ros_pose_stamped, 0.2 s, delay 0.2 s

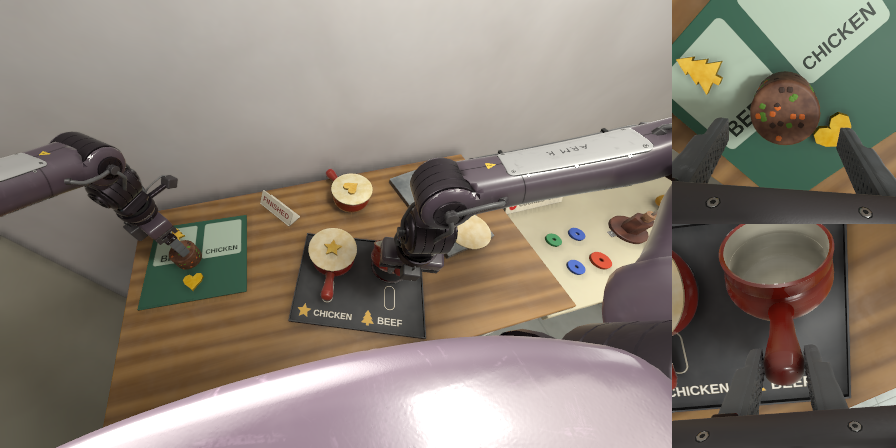R 336 -212 141, 14 -5 -99, -35 -94 0, 31. L 551 316 104, 1 -1 -100, -76 -65 0, 87. Base. Camera 126 -16 690, 54 -13 -83, -22 -97 0
right_pose: {position: {x: 0.3357, y: -0.2119, z: 0.1407}, orientation: {x: 0.981, y: -0.179, z: 0.074, w: 0.011}}
right_gripper: {position: 0.0311}
left_pose: {position: {x: 0.5506, y: 0.3158, z: 0.1038}, orientation: {x: 0.909, y: -0.416, z: 0.005, w: 0.001}}
left_gripper: {position: 0.0866}
base: {forward: 0.0000, left: 0.0000, turn_left: 0.000}

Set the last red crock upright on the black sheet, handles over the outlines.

right_pose: {position: {x: 0.2956, y: -0.1979, z: 0.0836}, orientation: {x: 0.967, y: -0.182, z: -0.174, w: -0.031}}
right_gripper: {position: 0.0245}
left_pose: {position: {x: 0.5501, y: 0.3160, z: 0.1036}, orientation: {x: 0.909, y: -0.416, z: 0.005, w: 0.001}}
